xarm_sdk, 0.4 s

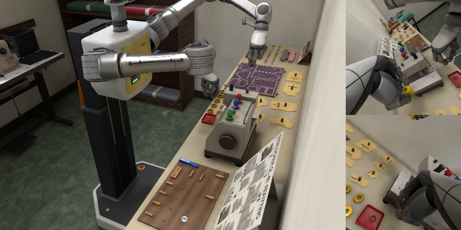R 400 198 176, 0 -1 -100, 100 1 0, 15, tips 16 34 134, 26 66 136, 7 64 135, -11 46 61. L 567 322 328, 0 0 -100, -12 99 0, 13, tips 16 -34 134, 25 -67 135, 7 -61 135, -11 -47 60. Base. Camera 804 -996 894, -38 74 -55, 90 44 -4
right.set_servo_cartesian([399.6, 198.4, 176.0, -179.9, 0.6, 90.7])
right.set_gripper_position(125)
right.move_thumb(15.8, 33.6, 133.9)
right.move_index(26.1, 65.7, 136.2)
right.move_middle(6.8, 64.5, 134.9)
right.move_ring(-10.6, 46.3, 60.7)
left.set_servo_cartesian([566.9, 321.6, 327.5, -180.0, 0.0, -172.8])
left.set_gripper_position(110)
left.move_thumb(15.9, -34.4, 134.1)
left.move_index(25.5, -66.8, 134.7)
left.move_middle(6.7, -61.3, 135.3)
left.move_ring(-10.6, -46.8, 60.4)
base.move(0.0, 0.0, 0.0)

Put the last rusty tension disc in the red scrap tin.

right.set_servo_cartesian([394.7, 239.8, 102.1, -180.2, 0.1, 90.6])
right.set_gripper_position(3)
right.move_thumb(14.8, 44.6, 130.9)
right.move_index(24.6, 58.0, 134.0)
right.move_middle(6.6, 62.3, 133.8)
right.move_ring(-10.6, 45.6, 61.0)
left.set_servo_cartesian([567.0, 322.0, 327.3, -179.9, 0.0, -172.8])
left.set_gripper_position(1)
left.move_thumb(10.9, -47.3, 130.7)
left.move_index(25.2, -60.7, 132.8)
left.move_middle(6.4, -56.3, 133.2)
